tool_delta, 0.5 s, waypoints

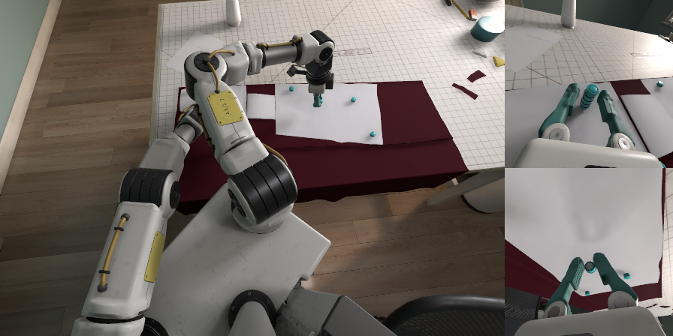R 213 648 536, 21 97 -8, 25 3 97, 14. L -102 659 584, 34 30 89, 94 0 -35, 27. Camera 698, 0 91 41, 100 0 0

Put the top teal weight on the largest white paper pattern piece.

R475502538498477505512 L500500500500500500500
